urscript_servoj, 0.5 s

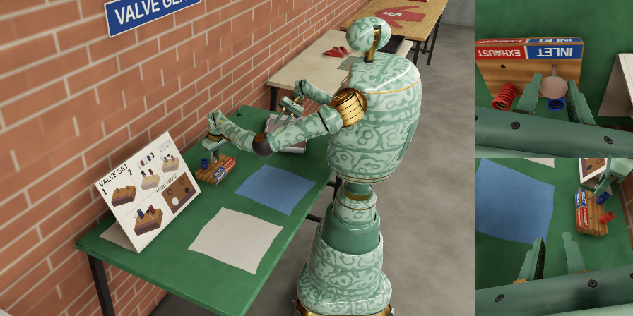R joints 22 22 -30 121 85 -91 141, 396 -16 198, 19 76 -61, 85 18 49, 26. L joints 61 28 -56 63 85 -99 42, 593 256 98, 13 -3 -99, 25 97 1, 34. Torso joints 405. Base. Camera -281 1623 1151, 40 -74 -54, -88 -48 0
servoj([0.3839, 0.3757, -0.5228, 2.1170, 1.4801, -1.5883, 2.4638]) # right
rq_move(194) # right
servoj([1.0604, 0.4862, -0.9813, 1.0950, 1.4873, -1.7266, 0.7335]) # left
rq_move(177) # left
set_torso([0.405])
set_base([0.000, 0.000, 0.0000])

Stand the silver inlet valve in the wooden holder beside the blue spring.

servoj([1.0593, 0.4870, -0.9814, 1.0943, 1.4858, -1.7244, 0.7313]) # left
rq_move(135) # left
set_base([0.000, 0.000, -0.0005])
